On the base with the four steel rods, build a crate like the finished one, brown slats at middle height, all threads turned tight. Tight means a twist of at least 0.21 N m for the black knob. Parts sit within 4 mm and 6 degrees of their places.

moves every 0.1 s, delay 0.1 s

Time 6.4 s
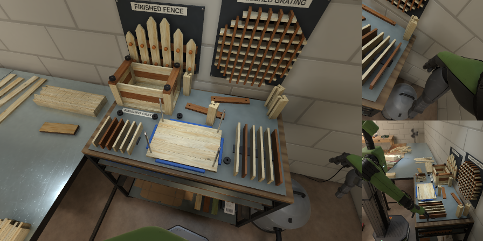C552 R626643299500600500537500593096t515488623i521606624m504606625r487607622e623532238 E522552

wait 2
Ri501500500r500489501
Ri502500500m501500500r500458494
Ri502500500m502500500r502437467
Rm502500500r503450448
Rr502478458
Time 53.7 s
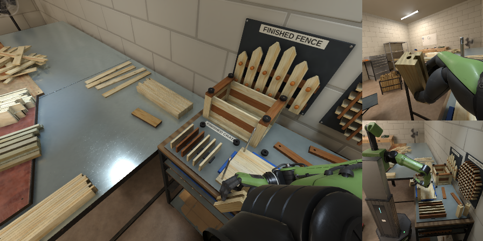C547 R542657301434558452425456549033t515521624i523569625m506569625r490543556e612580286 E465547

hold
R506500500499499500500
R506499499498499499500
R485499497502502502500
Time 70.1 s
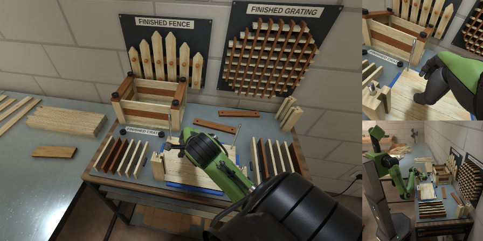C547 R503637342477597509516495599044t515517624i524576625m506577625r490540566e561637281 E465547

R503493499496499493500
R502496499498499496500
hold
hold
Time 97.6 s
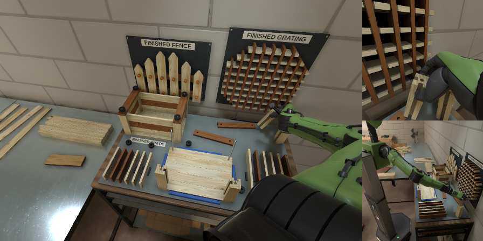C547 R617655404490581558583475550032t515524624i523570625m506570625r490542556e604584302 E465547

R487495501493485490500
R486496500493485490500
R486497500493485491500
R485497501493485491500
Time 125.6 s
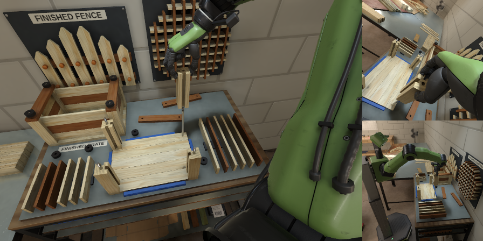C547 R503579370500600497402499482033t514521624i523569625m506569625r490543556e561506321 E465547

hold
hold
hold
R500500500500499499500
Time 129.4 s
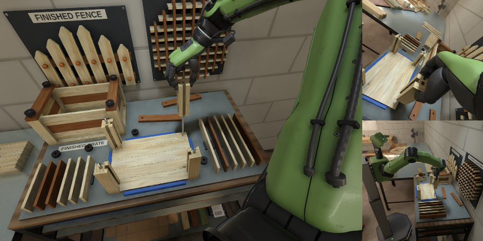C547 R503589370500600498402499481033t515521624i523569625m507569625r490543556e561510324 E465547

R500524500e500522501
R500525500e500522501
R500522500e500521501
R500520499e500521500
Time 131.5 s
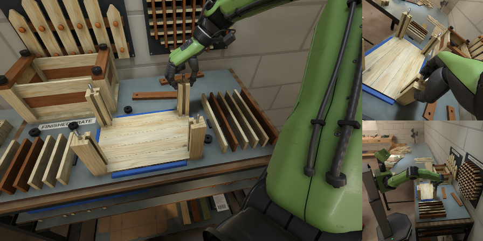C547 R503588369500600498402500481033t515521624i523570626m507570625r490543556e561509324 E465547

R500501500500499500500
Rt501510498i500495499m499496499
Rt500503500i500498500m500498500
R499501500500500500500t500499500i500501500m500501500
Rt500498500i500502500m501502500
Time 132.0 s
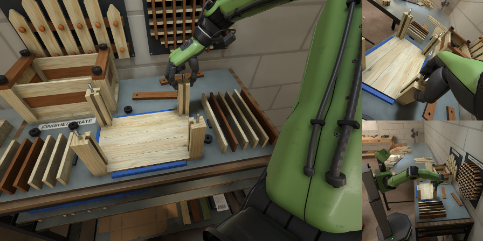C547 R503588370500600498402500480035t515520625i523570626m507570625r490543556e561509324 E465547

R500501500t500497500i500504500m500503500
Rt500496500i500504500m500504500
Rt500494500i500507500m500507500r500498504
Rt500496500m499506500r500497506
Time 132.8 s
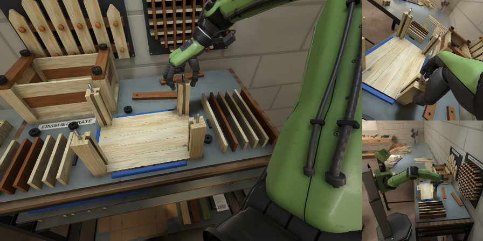C547 R503588369500600498402500480050t515514625i523579626m506579625r490540564e561509324 E465547

R499492500t500501500r500500501
R500490500
R500488500t500505500i500496500m500496500
R500483500t500512500i500488500m500488500
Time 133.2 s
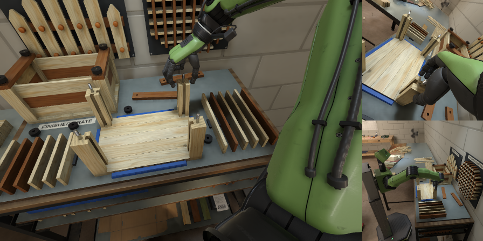C547 R503584370500600498402500480048t515515625i523578626m506578625r490540566e561508323 E465547

R500477500t500512500i501487500m500488500
R499471502500503500500t500512500i500487500m500487500
R498471503500507500500t500504500i500493500m500494500
R498480506499510500500t500504500m500495500
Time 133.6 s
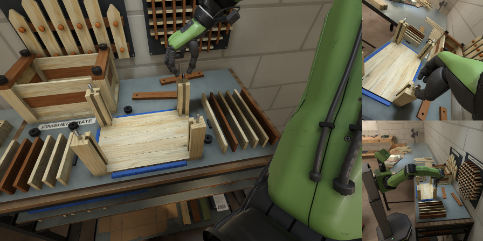C547 R503573370500600498401500485020t515528625i524563626m506563626r490540566e561504319 E465547

R498492507498511500500t500502499i500497499m500498499
R498498507498509500500t500507498i500496498m500496498r500500499
R498500505499507501500t500502499i500499499m500499499r500500501
Rt500505499i500498500m500498500r500500499
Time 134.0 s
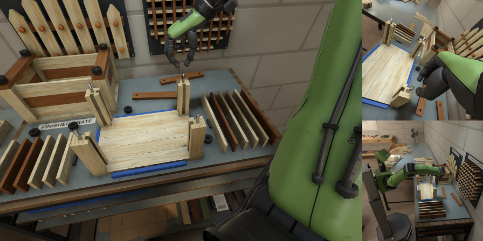C547 R502571373499600496400499498011t515533623i523559624m506560624r490540565e561503319 E465547

Rt501508498i499497499m500497499r500500497
R500499500t501510498i499495499m500495499r500500497
Rt499496502i500503501m500503501r500500502
hold
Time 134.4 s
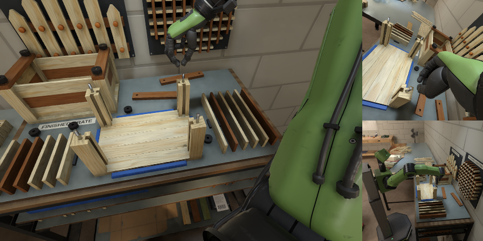C547 R502571373499600496400499499001t516541622i523556624m506557624r490540563e561503319 E465547

B500500495
B500500487
B500500477
R501500500 B500500468
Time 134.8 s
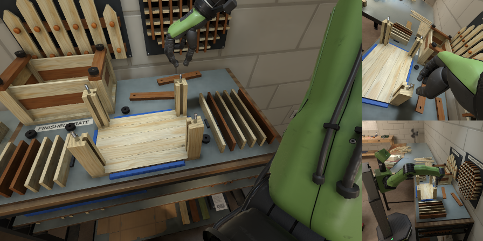C547 R502571373499600496400499499014t515532625i523561625m506562625r490541566e561503319 E465547

B500500458
B500500450
R501500500 B500500443
B500500437
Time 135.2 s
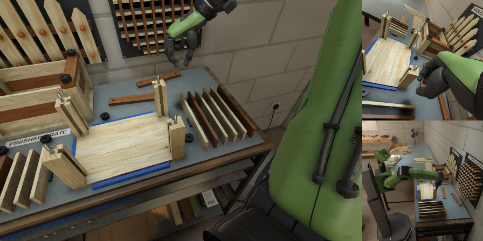C547 R502571373499600496400499499014t515532625i523561625m506562625r490541566e561503319 E465547

B500500431
B500500426
B500500422
B500500420
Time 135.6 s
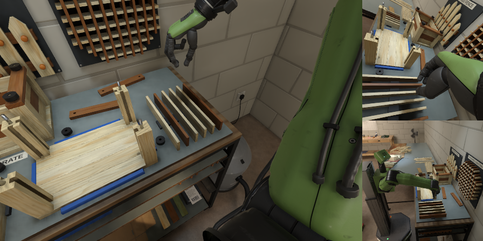C547 R502571373499600496400499499014t515532625i523561625m506562625r490541566e561504319 E465547

B500500418
B500500418
B500500418
B500500420
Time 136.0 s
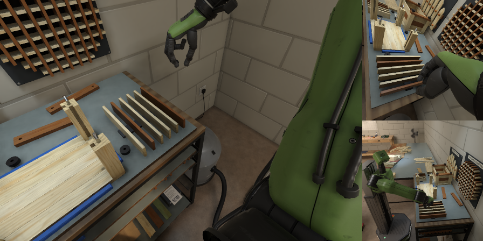C547 R502571373499600496400498499014t515532625i523561625m506562625r490541566e561504319 E465547

B500500423
B500500426
B500500431
B500500438
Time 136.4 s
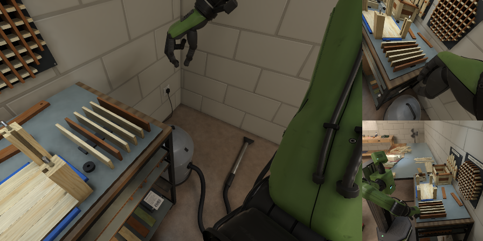C547 R502571373498600496400498499014t515532625i523561625m506562625r490541566e561504319 E465547

B500500445
B500500453
B500500461
B500500470
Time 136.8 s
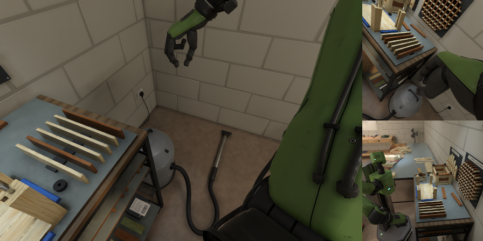C547 R502571373498600496400498499014t515532625i523561625m506562625r490541566e561504319 E465547

R499500500 B500500479
B500500488
R498500499 B497500496
B486500500
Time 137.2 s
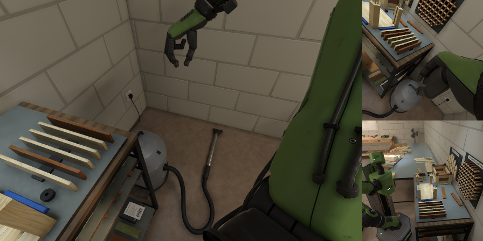C547 R502571373499600496400499499014t515532625i523561625m506562625r490541566e561503318 E465547

B470500501
B456500501
B447500501
B445500500
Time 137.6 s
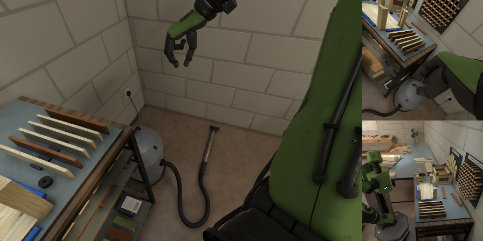C547 R502571373499600496400499499014t515532625i523561625m506562625r490541566e559503321 E465547

B450500500
B460500500
B475500500
B490500501
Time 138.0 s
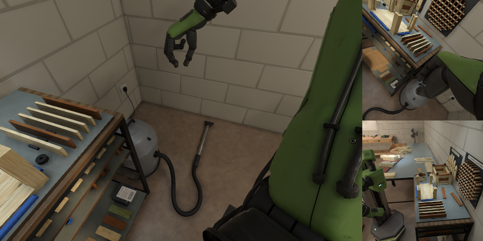C547 R502571373498600496400498499014t515532625i523561625m506562625r490541566e560503320 E465547

B500500504
B502500511
B501500518
B500500524
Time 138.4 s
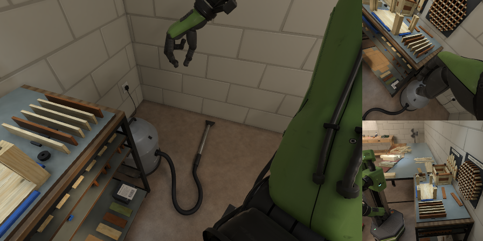C547 R502571373499600496400499499014t515532625i523561625m506562625r490541566e561503318 E465547

B500500530
B499500537
B499500543
R499500499 B500500548
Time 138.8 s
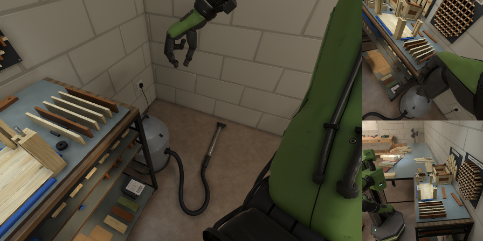C547 R502571373499600496400499499014t515532625i523561625m506562625r490541566e561503318 E465547

B500500553
B500500558
B500500563
B500500568
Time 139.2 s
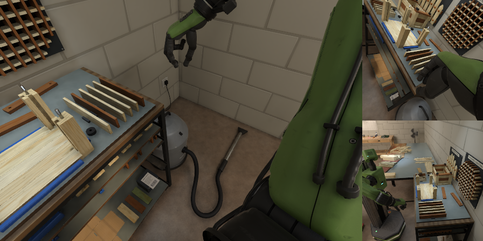C547 R502571373499600496400499499014t515532625i523561625m506562625r490541566e561503319 E465547

B500500572
B500500575
B500500578
B500500580
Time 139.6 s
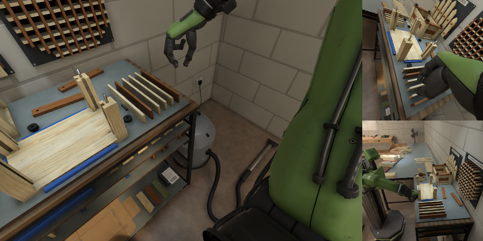C547 R502571373499600496400499499014t515532625i523561625m506562625r490541566e564503317 E465547

B500500583
R499500499 B500500585
B500500586
B500500587
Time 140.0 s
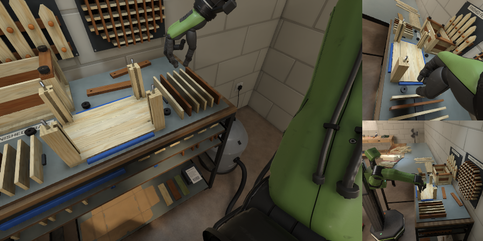C547 R502571373499600496400499499014t515532625i523561625m506562625r490541566e561503318 E465547

B500500586
B500500586
B500500585
B500500583
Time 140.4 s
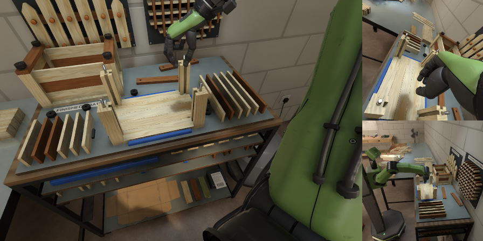C547 R502571373499600496400499499014t515532625i523561625m506562625r490541566e561503318 E465547

B500500581
B500500579
R500499500 B500500576
B500500573
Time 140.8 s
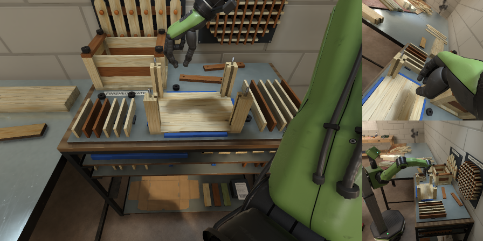C547 R502571373499600496400499499014t515532625i523561625m506562625r490541566e564503317 E465547

B500500569
B500500564
B500500559
R500500500 B500500554
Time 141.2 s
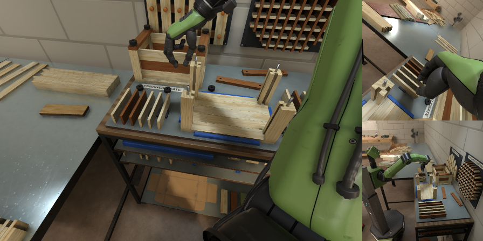C547 R502571373499600496400499499014t515532625i523561625m506562625r490541566e561503318 E465547

B500500550
B500500544
B500500538
B500500531
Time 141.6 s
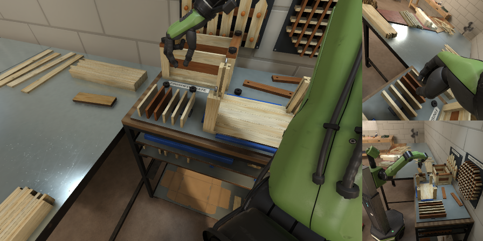C547 R502571373499600496400499499014t515532625i523561625m506562625r490541566e561503318 E465547

R501500500 B500500525
B500500518
B500500512
B500500506
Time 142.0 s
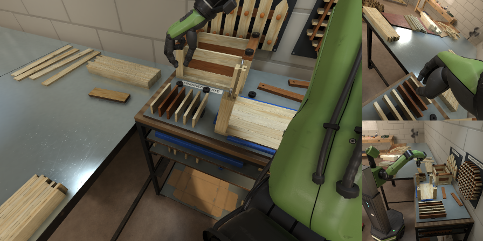C547 R502571373499600496400499499014t515532625i523561625m506562625r490541566e561503319 E465547

hold
hold
hold
R500496500e500496500
R500488500e500488500
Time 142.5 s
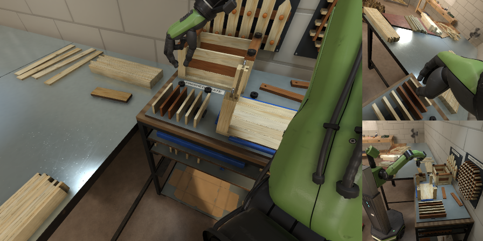C547 R502571373499600496400499499014t515532625i523561625m506562625r490541566e561503319 E465547

R500481500e500481500
R499479499e500478500
R499482499e500481500
R500489500e500489500
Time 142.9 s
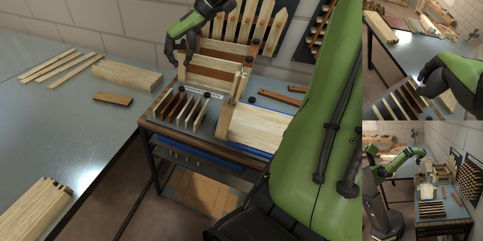C547 R502571373499600496400499499014t515532625i523561625m506562625r490541566e561503319 E465547

hold
hold
hold
hold
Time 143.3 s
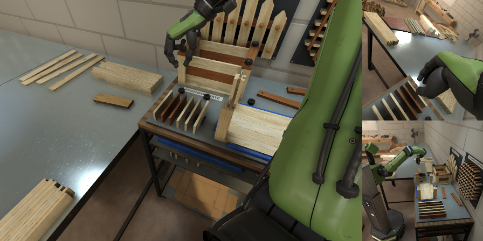C547 R502571373499600496400499499014t515532625i523561625m506562625r490541566e561503319 E465547

R500508502499502501500
R500519505499505501500
R502532509498509502500
R504541511497512503500
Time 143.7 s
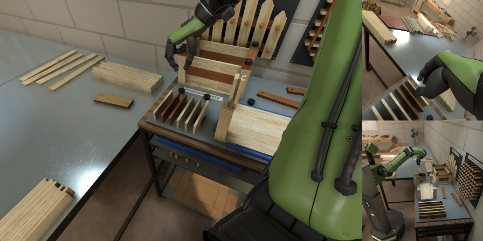C547 R502579375496600494400497506014t515532625i523561625m506562625r490541566e562507321 E465547

R506549510496514503500
R508552509497516503500
R508553506498516502500
R508551504499515501500
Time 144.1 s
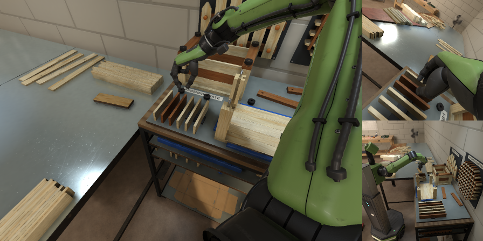C547 R505598378491599491404493526014t515532625i523561625m506562625r490541566e566515326 E465547

R506543502501511498500
R503533500503507497500
R500522499504504497500
R499513499503502497500
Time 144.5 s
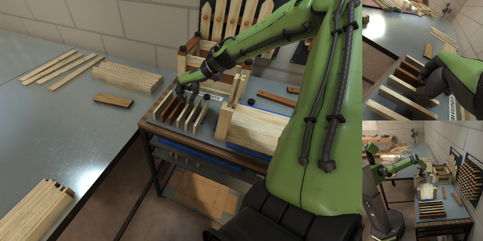C547 R507615379492600494408495540014t515532625i523561625m506562625r490541566e569524329 E465547

R499508499502501498500
R499506500501501499500
hold
R500501500
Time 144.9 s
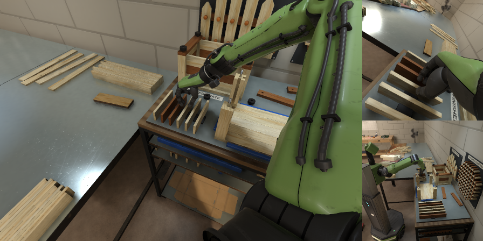C547 R507618379494600496409496541014t515532625i523561625m506562625r490541566e568524330 E465547

hold
hold
R500503499500501499500
R500506499501501498500
R500507499501500497500
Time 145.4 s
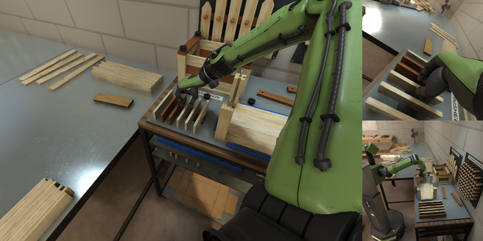C547 R507619379495600496409497542014t515532625i523561625m506562625r490541566e567524330 E465547

R500506499501500497500
R500507499502500498500
R500506499502500498500
R500503500
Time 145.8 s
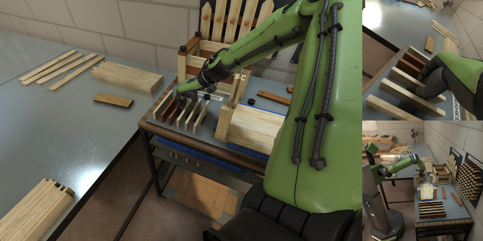C547 R507622379499600499409499542014t515532625i523561625m506562625r490541566e565525331 E465547

R499501500500500499500
hold
R500500500
Rt500506500i500496500m500496500
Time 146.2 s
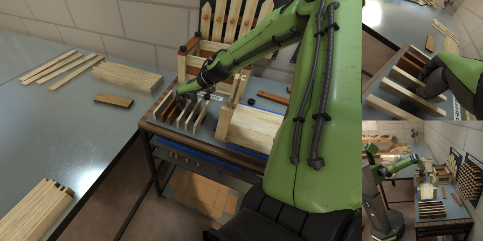C547 R507623379500600499409500542014t515532625i523561625m506562625r490541566e564525332 E465547

Rt500507500i500495500m500495500
Rt500507500i500494500m500495500
Rt500502500i500499500
Rt501507498i500497499m500498499r500500499
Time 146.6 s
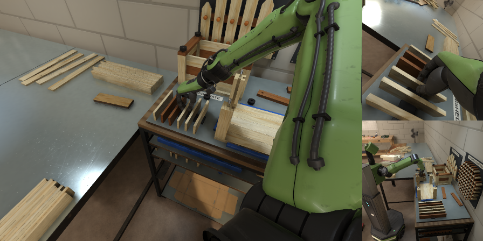C547 R507623379500600499409500542007t514536626i524558626m506558626r490541566e564525332 E465547

Rt502512496i499496498m500497498r500500497
Rt502515494i499493497m499495497
Rt501513495m499494497r500500497
Rr500500497
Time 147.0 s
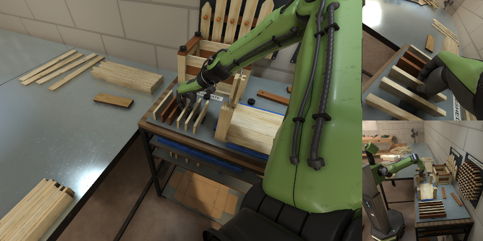C547 R507623379500600499409500542005t515538624i524558625m506558625r490541563e564525332 E465547

Rr500500497
Rr500500497
hold
R500498500r500501497
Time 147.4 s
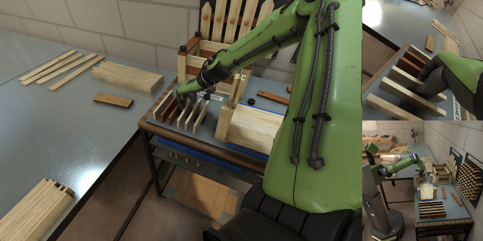C547 R507623379499600499409500542005t515538624i524557625m506558625r490541560e564525332 E465547

R500497500499500500500
R500496500499500501500
R500496501499500501500r500501498
R501496501498500501500
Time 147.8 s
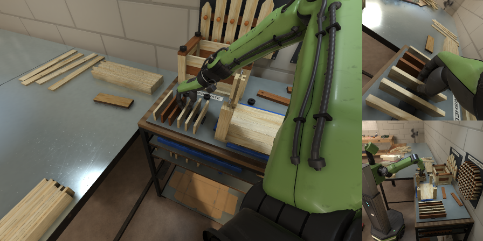C547 R507621379498600497409500542005t514538624i524557625m506558625r490542557e565524331 E465547

R501496501
R500494501498500501500
R500491501497500502500
R500484501496499503500
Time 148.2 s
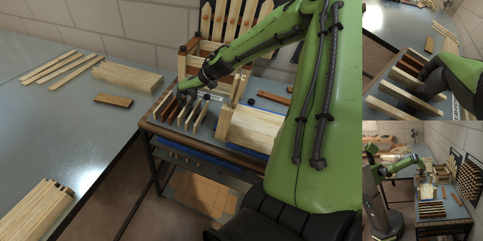C547 R507619379496600494409499541005t514538624i524557625m506558625r490542556e565524331 E465547

R500477501496497503500
R497466500497493503500
R494458498499489502500
R493458496500487501500
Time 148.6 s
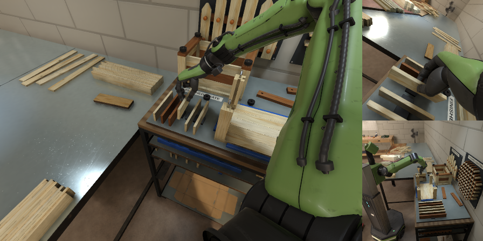C547 R506606379493599489405497532005t514538624i524557625m506558625r490542556e566520328 E465547

R494463495501488501500
R496472496502491501500
R498481497501494500500
R499491498500496500500
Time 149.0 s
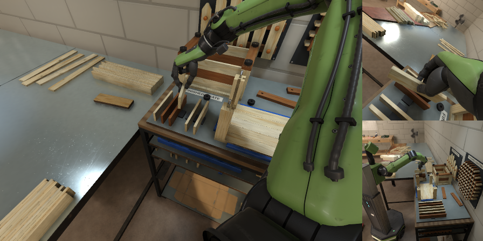C547 R504594378494599491402496519005t514538624i524557625m506558625r490542556e565514326 E465547

R499497499
hold
hold
R499495500
R498491500500499500500
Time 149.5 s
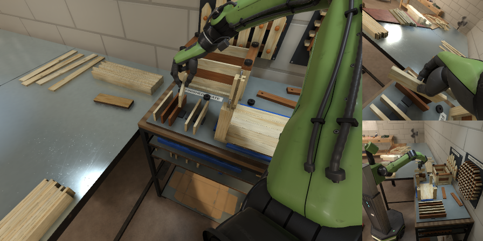C547 R504593377494599490402496517005t514538624i524557625m506558625r490542556e564514325 E465547

R497489499
R498490498500499500500
R499494499
R500498500501499500500
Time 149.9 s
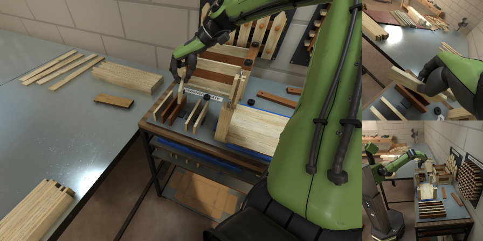C547 R503588377494599491401496516005t514538624i524557625m506558625r490542556e564512324 E465547

hold
R500500500500500500500
hold
R500495500
R500487500e500490499
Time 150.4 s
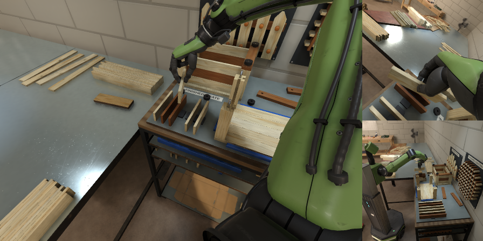C547 R503588377494599491401496516005t514538624i524557625m506558625r490542556e564512324 E465547

R499479499e500481499
R499474499e500477499
R500477499e500479499
R500479500t503512496m500494497r500501500e500480500
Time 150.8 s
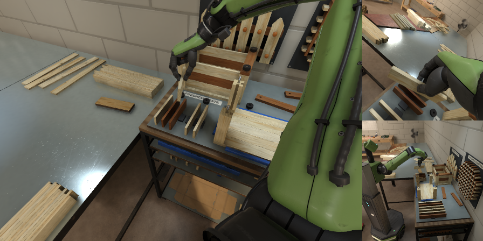C547 R503586377494599491401496515005t514538624i524557625m506558625r490542556e564511324 E465547

R500481500e500480500
R500481500e501480500
R500484499e501481501
Re501489502
